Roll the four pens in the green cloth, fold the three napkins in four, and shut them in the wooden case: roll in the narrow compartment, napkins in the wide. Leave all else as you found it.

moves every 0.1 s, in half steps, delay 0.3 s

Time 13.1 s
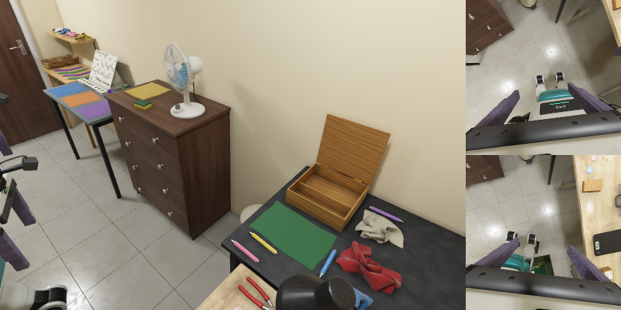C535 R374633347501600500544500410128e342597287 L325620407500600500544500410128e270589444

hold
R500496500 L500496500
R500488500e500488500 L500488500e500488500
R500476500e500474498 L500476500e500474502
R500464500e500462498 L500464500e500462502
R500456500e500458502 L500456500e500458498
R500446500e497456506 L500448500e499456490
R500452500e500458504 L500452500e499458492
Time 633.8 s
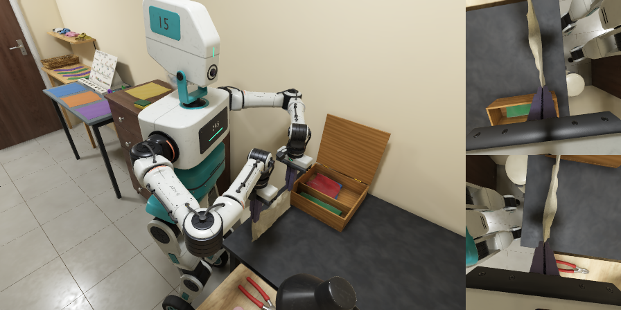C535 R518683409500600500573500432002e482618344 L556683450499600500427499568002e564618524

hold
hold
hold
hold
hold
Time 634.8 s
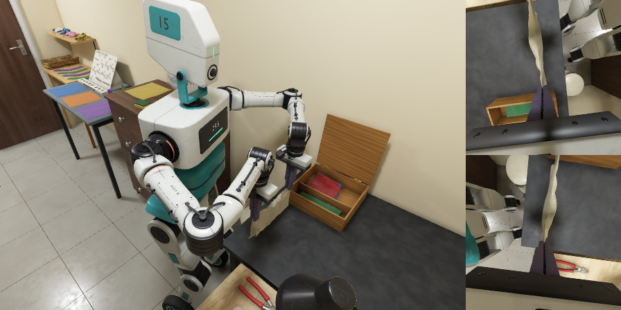C535 R518682409499600500573501432002e482618344 L555683450499600500427499568002e564618524

hold
hold
hold
R489500511504500504500 L491502511504500504500
R478502522507500507500 L479502522507500507500
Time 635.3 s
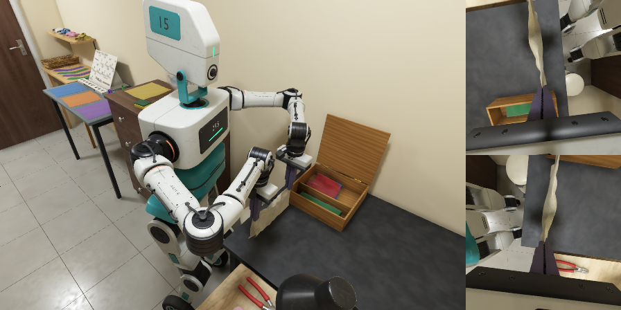C535 R518682409499600500573501432002e482618344 L555683450499600500427499568002e564618524

R471504527509500509500 L471504529509500509500
R466504531511500513500 L466506531511500511500
R464506534514500516500 L464506534514500516500
R462508538514500516500 L464508538516500516500
R460510538515500514500 L462510538514500516500
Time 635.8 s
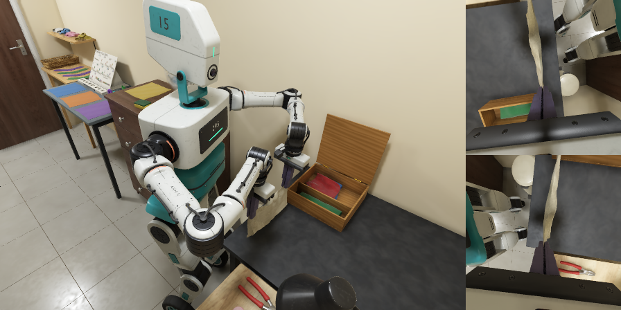C535 R514683413495600504573507432002e482619344 L552683453495600504427493568002e564618525

R460510538515500514500 L460510538515500514500
R457512540513500513500 L457512540513500513500
R457516542511500511500 L457516542511500511500
R462518536511500511500 L462518536511500511500
R471520529511500511500 L469520529511500511500e499508508
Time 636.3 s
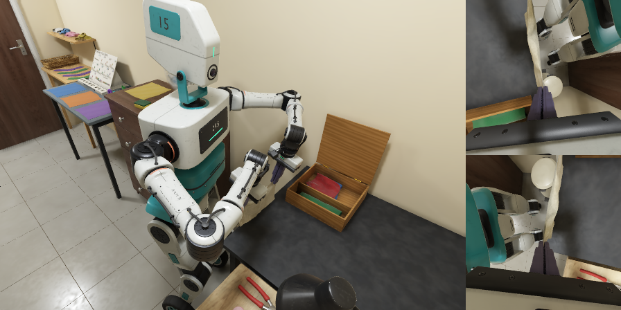C535 R503685423482597517571525434002e482625345 L541685463482597517429475566002e564621526

R482524516507500507500e496516502 L482524516
R493526507504500502500 L493526507504500502500
R498528502 L498528504502500502500
R498530500 L500530500
R500530500 L500530500
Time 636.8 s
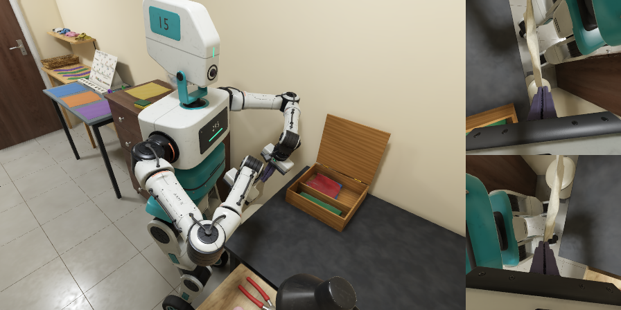C535 R494691431472593525568538437002e482631346 L532691472473593525432463563002e563624529

R500528500 L500528500
R500526500 L500526500
R500522500 L500522500
R500512500 L500512500
L500504500
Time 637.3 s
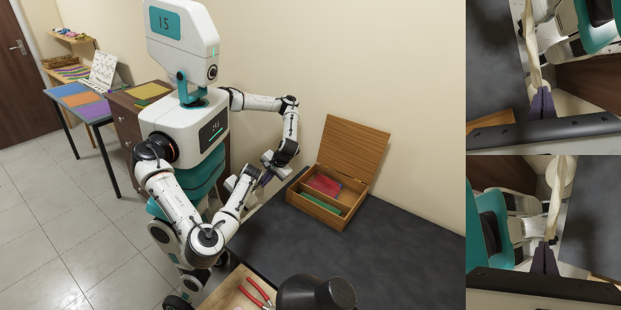C535 R494698431472592526568538437002e480635346 L532699472472592526432461563002e562628528

hold
hold
hold
hold
hold
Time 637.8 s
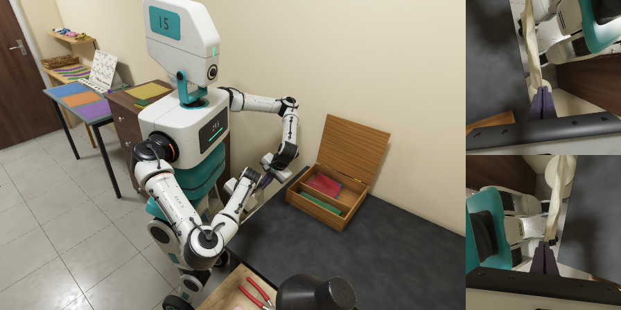C535 R494701431472593526568538437002e480637347 L532702472472592526432462563002e562629528

R507500495498500500500 L507500495498500498500
R513500487496500498500 L513500487496500496500
R518500484496500496500 L516500484496500496500
R520500482496500496500 L518500482494500495500
R522500478495500493500 L522500478494500495500
